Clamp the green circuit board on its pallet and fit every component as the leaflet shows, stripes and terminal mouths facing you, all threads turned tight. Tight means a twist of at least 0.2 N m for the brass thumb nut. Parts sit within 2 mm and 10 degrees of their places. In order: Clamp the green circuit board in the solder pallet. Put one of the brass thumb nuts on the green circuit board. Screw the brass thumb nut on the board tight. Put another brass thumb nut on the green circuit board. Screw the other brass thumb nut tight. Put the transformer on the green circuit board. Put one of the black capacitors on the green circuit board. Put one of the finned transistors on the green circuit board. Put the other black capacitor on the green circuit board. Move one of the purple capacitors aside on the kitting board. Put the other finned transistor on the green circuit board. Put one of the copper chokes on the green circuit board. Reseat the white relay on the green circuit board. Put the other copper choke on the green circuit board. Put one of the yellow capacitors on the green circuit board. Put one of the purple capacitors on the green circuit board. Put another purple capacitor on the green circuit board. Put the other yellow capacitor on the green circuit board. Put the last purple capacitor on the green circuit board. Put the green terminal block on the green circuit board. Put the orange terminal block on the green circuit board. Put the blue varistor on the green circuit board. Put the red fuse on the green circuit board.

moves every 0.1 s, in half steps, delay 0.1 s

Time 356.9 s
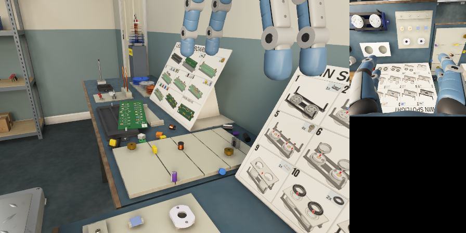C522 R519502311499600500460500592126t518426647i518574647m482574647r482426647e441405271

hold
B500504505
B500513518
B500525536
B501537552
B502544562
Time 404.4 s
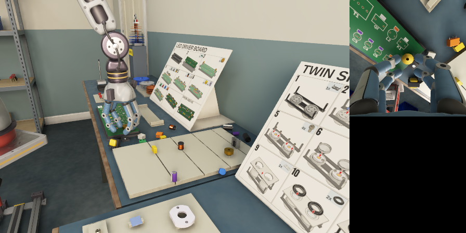C522 R462572417500600500599500484028t518478647i518522647m482521647r482479646e418426404

R519500501500380500500
R518500505498378501500
R515500510498378499500
R514500513499380498500
R511500516500380500500
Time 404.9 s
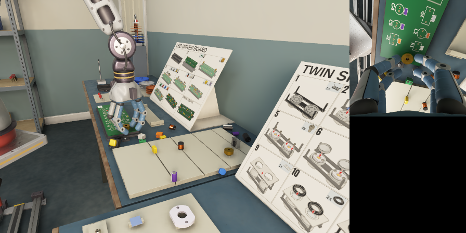C522 R467572419500600500559500581028t518478647i518522647m482521647r482479646e421427405

R507500517498380501500
R501500518498380501500
R499500519500380500500
R495500518500380500500
R492500517500380500500
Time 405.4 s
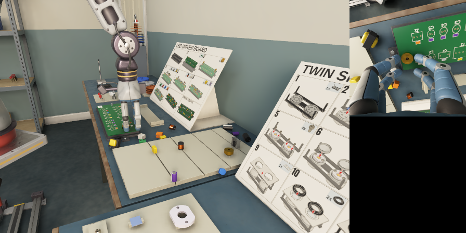C522 R467572424500600500455500589028t518478647i518522647m482521647r482479646e421428407

R487500514498380501500
R484500511500380500500
R483500507500380500500
R485500504500388500500
R488500503500430500500
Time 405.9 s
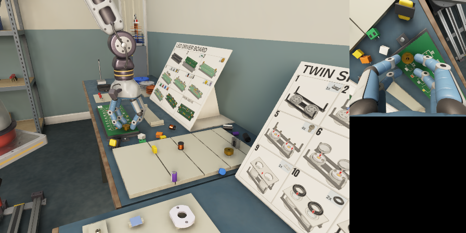C522 R463572426500600500400500503028t518478647i518522647m482521647r482479646e419427409

R496500501500474500500
R500500500
hold
Rt501502500i500498500m500498500r500501500
Rt501505500i500494500m500495500r500504500
Rt500505500m500495500
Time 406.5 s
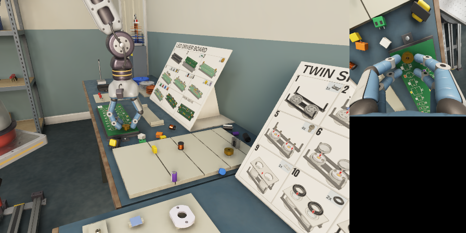C522 R463572426500600500400500491026t518479647i518521647m482520647r482479646e419427409

Rt500504500i500499500m500496500r500504500
Rt500503499i500494498m500496499r500503499
Rt500506497i500488495m500492496r500507497
Rt500510496i500483493m500487494r500512495
hold
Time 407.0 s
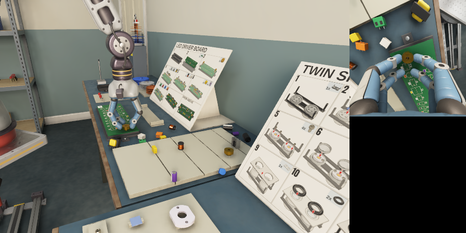C522 R463572426500600500400500491020t519482646i518518646m482509643r482489644e419427409

R502500499499508498500t500511496i500483494m500493498r500507498
R508498498500548500500m500497499
R515498496500592500500
R517500493500614500500
R516500489502620499500
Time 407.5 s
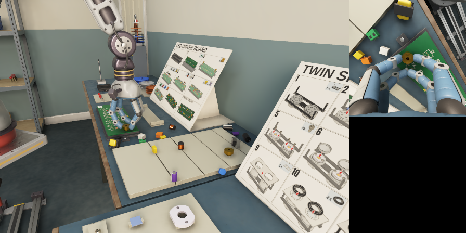C522 R465572426500600500411500545020t518482646i518518647m482506642r482493643e420427408

R513500486502620499500
R510500483500620500500
R505500482500620500500
R501500481500620500500
R496500480502620501500
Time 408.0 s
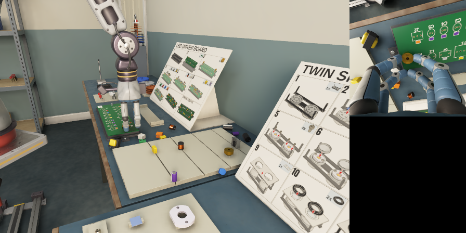C522 R468572421501600500499500600020t518482646i518518647m482506642r482493643e421428406

R493500481502620501500
R489500484500620500500
R486500487500620500500
R485500490502620499500
R481500493502620499500
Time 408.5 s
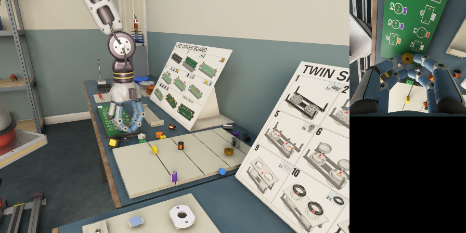C522 R465572417501600500589500546020t518482646i518518647m482506642r482493643e420427404

R481500499500620500500
R480500504501620502500
R483500507502620499500
R484500509502620499500
R485500515502620499500
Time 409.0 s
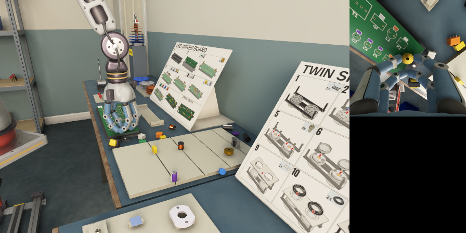C522 R460572418500600500582500442020t518482646i518518647m482506642r482493643e418425404

R488500518502620499500
R493500519500620500500
R497500520500620500500
R502500520502620499500
R505500519502620499500
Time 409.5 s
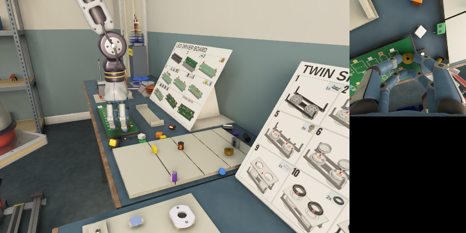C522 R458572422500600499486500401020t518482646i518518647m482506642r482493643e417425407

R509500518502622499500
R513500515502614499500
R509500508500572500500i499483494
R505500503500526500500i499483494
Ri499483494
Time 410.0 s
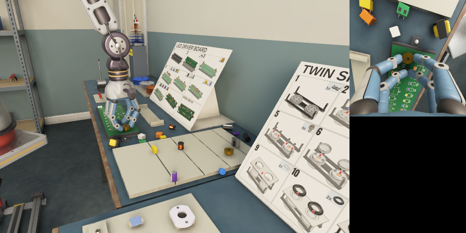C522 R460572425500600500421500438020t518483646i518519647m482506642r482493643e418426408

Ri499483494
Rt500508497i499487495m500498499r500502499
Rt500503499i500496499m500499500r500501500
Rt500499500i500501500m500501500r500499500
R500500500
Rt500499500m500501500r500499500
Rt500499500i500500499m500501500r500499500
Rt500497500i500502500m500503500r500497500
Ri500503500r500497500
hold
Rt500501500i500501500m500507502r500494502
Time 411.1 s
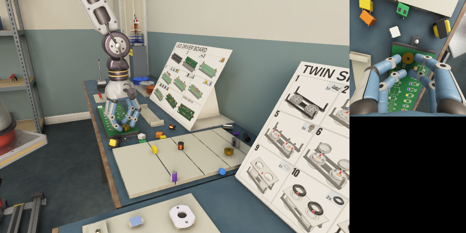C522 R460572425500600500422500438028t518478646i518523647m482509643r482489643e418426408

R499500498500492500500t500501500i500499500m500509503r500492503
R494500493500452500500m500509503r500492503
R490500488500408500500t500499500m500507502r500494502
R492500486498386501500
R495500483498380501500
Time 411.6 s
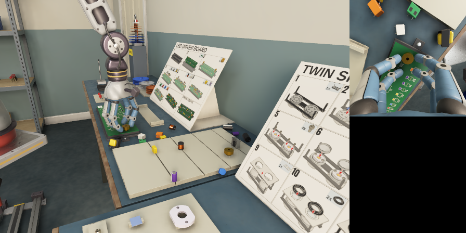C522 R459572423500600500456500410028t518479646i518522647m482520646r482480646e417426407

R497500482500380500500
R501500481500380500500
R506500484498380501500
R510500485498380501500
R515500485500380500500
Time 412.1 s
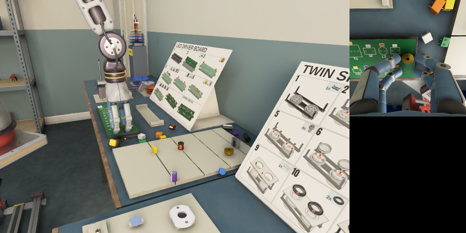C522 R459572419500600499560500420028t518478646i518522647m482521646r482479647e417425405

R516500489500380500500
R517500493500378500500
R518500497498378501500
R519500501498380499500
R516500506500380500500
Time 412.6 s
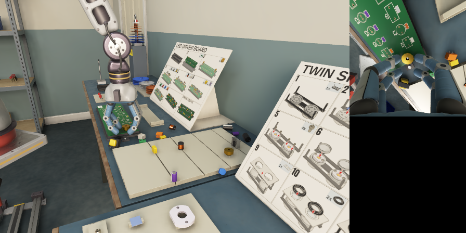C522 R464572417500600500598500517028t518478646i518522647m482521646r482479647e420426404

R515500510500380500500
R514500513500380500500
R511500516498380501500
R507500517498380501500
R503500518500380500500
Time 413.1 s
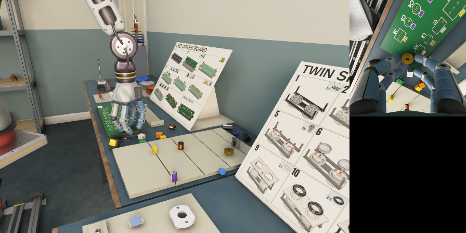C522 R467572420500600500530500595028t518478646i518522647m482521646r482479647e421428406

R499500519500380500500
R495500518499380498500
R492500517499380498500
R487500514498380501500
R485500513498380501500
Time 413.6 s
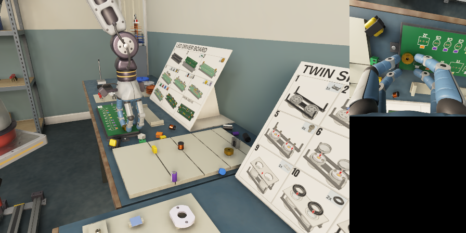C522 R466572425500600500429500570028t518478646i518522647m482521646r482479647e421428408

R483500507500380500500
R484500502500388500500
R490500501500428500500
hold
hold
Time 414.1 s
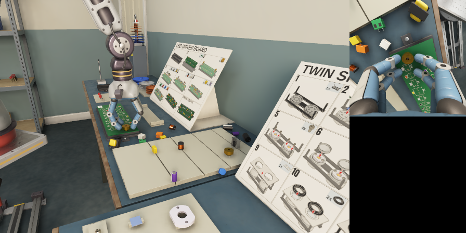C522 R463572426500600500400500492028t518478646i518522647m482521646r482479647e419427409

hold
Rt500503500i500496500m500498501r500504500
Rt500505500i500494500m500496501r500505500
Ri500494500m500495500r500505500
Rt500501500i500496499m500498499r500502499
Rt500504498i500491496m500493497r500506497
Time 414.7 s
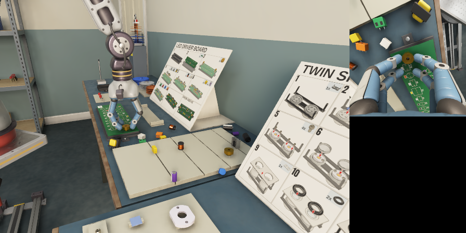C522 R463572426500600500400500491023t518481647i518520648m482517647r482484647e419427409

Rt500508496i500485494m500489495r500511495
R504500501500524500500t500510496i500484493m500488495r500512495
R510498499500568500500i500483494m500491497r500509497
R515498496500600500500i500484494m500496499
R517498493500610500500t500510497
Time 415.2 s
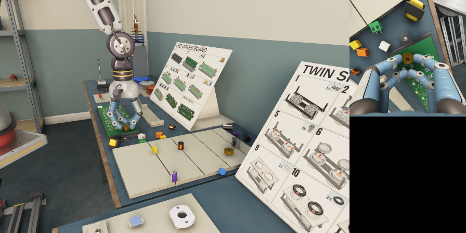C522 R464572426500600500403500523020t518482646i518518646m482507642r482494642e420427408

R514500490500612500500
R513500486500612500500
R510498485500612500500
R506498484502612499500
R501500483502614499500
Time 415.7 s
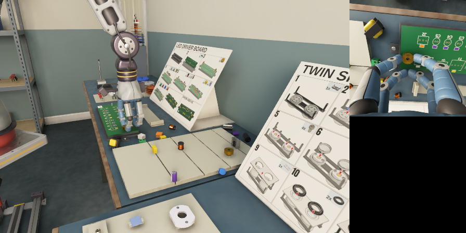C522 R467572423500600500469500595020t518482646i518519647m482507643r482494642e421428407

R499500482500614500500
R495500483500612500500
R492500486502612499500
R488500487502612499500
R487500489500612500500
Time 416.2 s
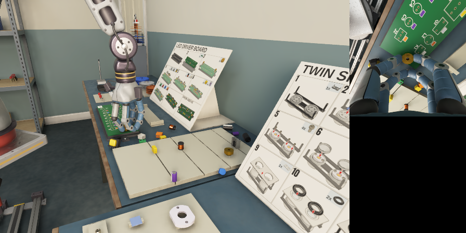C522 R466572418501600500565500576020t518482646i518518646m482507643r482494642e421427405

R485500492501612502500
R484500494502614499500
R483500499502614499500
R482500503502612499500
R483500507500612500500
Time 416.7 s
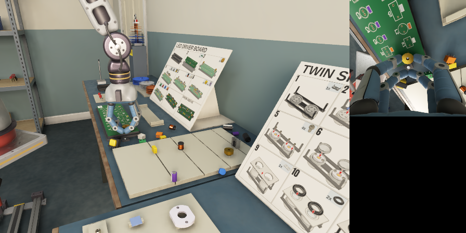C522 R462572417500600500599500483020t518482646i518518646m482507643r482494642e419426404

R486500510500612500500
R487500512502612499500
R490500515502614499500
R494500516502614499500
R497500518500612500500
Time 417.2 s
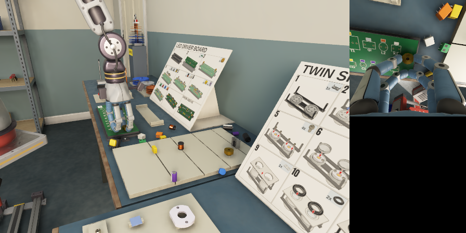C522 R459572420500600500536500407020t518482646i518519647m482507643r482494642e417425406

R501498518500612500500
R505500517502612499500
R509500516502614499500
R511500516502614499500
R509500510500588500500
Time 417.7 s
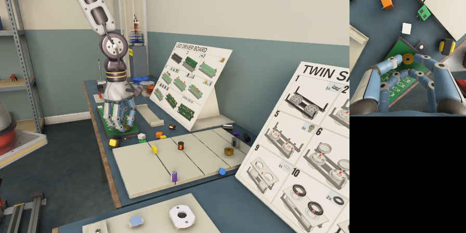C522 R459572424500600500439500421020t518482646i518519647m482507643r482494642e418426408

R505500505500544500500
hold
hold
Rt500507497i500488496r500502499
Rt500503499i500496499m500499500r500501500
Rt500499500i500501500m500501500r500499500
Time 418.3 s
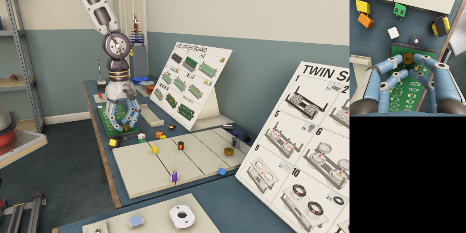C522 R460572425500600500418500442024t518481646i518521647m482508643r482493643e418426408

hold
Rt500499500m500501500r500499500
Rt500499500i500501500m500501500r500499500
Rt500497500i500503500m500503500r500497500
hold
Ri500501500m500505501r500495501
Rt501500500i500499500m500508503r500491503
R500500500500492500500m500508503r500491503
R495500495500454500500m500507502r500492502
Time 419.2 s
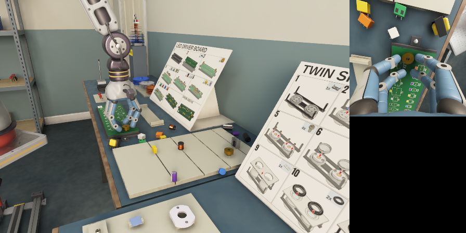C522 R460572425500600500418500442029t518478646i518523647m482514644r482487644e418426408

R491500490500414500500r500495501
R490498486500394500500m500503501r500497501
R493500483498388501500
R495500483498386501500
R499500484498388501500
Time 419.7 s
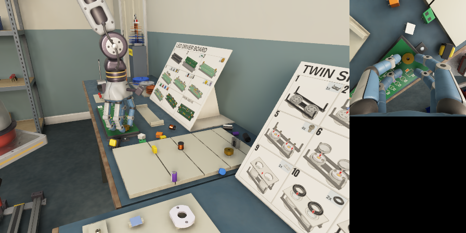C522 R459572422500600500488500401028t519478647i518522647m482521647r482479646e417426407

R503500482500388500500
R508500483500388500500
R511500487500388500500
R513500488498386501500
R514500492498386501500
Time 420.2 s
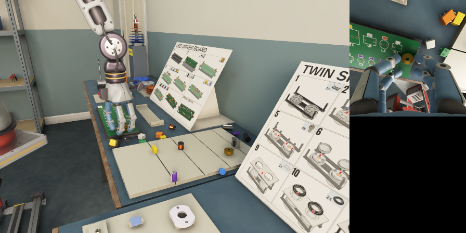C522 R460572418500600500578500438028t519478647i518522647m482521647r482479646e418426405

R515500494500388500500
R516500498500388500500
R517500501499388498500
R518500505498388499500
R517500508498388501500
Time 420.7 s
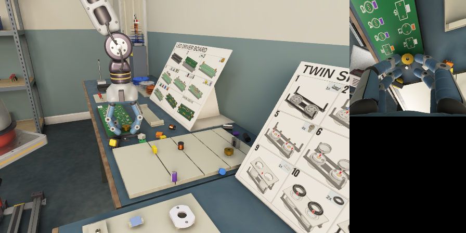C522 R464572417501600500594500535028t519478647i518522647m482521647r482479646e420427404

R513500511498386501500
R510500514500386500500
R506500515500388500500
R504500515498388501500
R501500518498388501500
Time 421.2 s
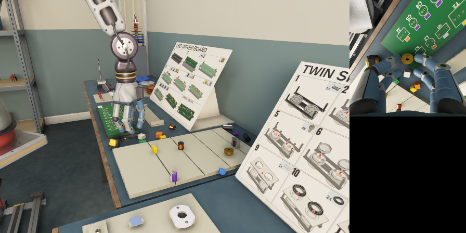C522 R467572421500600500518500598028t519478647i518522647m482521647r482479646e421428406

R497500520500388500500
R494500516500388500500
R491500513500388500500
R489500512498388501500
R486500510498388501500
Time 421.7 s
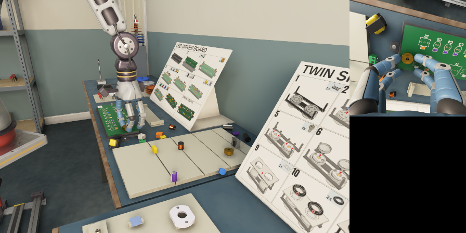C522 R466572425500600500425500566028t519478647i518522647m482521647r482479646e421428408

R483500507500386500500
R485500504500394500500
R490500501500434500500
R496500501500474500500
hold
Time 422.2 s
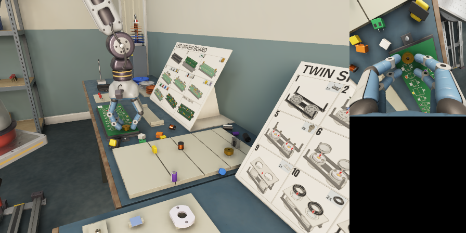C522 R463572426500600500400500493028t519478647i518522647m482521647r482479646e419427409

hold
Rt500502500i500498500m500498500r500501500
Rt500505500i500494500m500495500r500505500
Rm500495500
Rt500504500i500499500m500496500r500505500
Rt500503498i500493497m500496498r500504498
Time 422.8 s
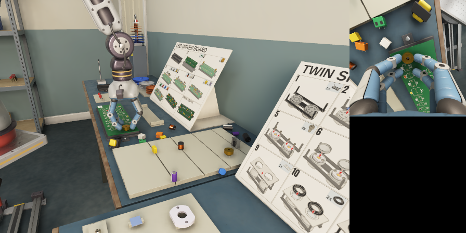C522 R463572426500600500400500490023t519481647i518520648m482517647r482483646e419427409

Rt500507497i500487495m500491496r500508496
R500500500500508500500t500510496i500483493m500488495r500511495
R508500498500546500500i500484494
R513500496500586500500t500511496i500484494m500494498r500506498
R517500493500608500500
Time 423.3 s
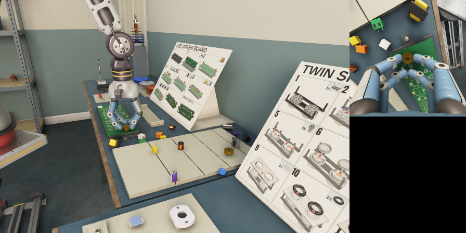C522 R464572426500600500401500513020t519482646i518519646m482506642r482493642e420427409

R516500491500612500500
R513500488502612499500
R510498485502612499500
R506498484500612500500
R503500482500610500500
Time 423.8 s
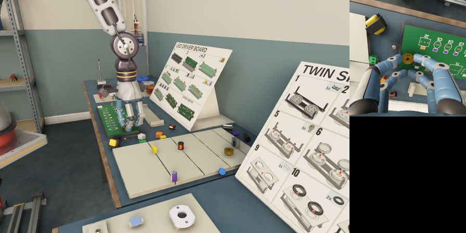C522 R467572423500600500459500591020t519482646i518519646m482506642r482493642e421428407

R499500484500610500500
R497500482502612499500
R493500483502612499500
R490500486502612499500
R487500489501612502500
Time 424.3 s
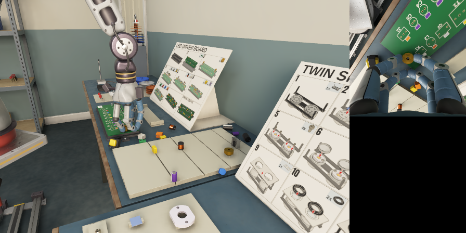C522 R467572419501600500547500588020t519482646i518519646m482506642r482493642e421427405

R485500490501612502500
R485500492500612500500
R484500496502612499500
R482500501502612499500
R483500505500612500500
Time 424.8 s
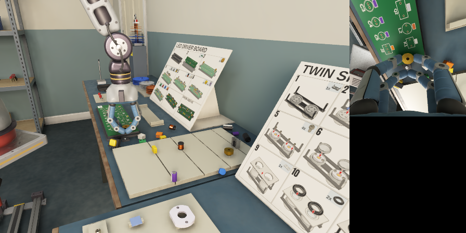C522 R463572417500600500600500506020t518482646i518519646m482506642r482493642e419426404

R486500508500612500500
R486500508502606499500
R491500507502568499500
R497500503500526500500
hold
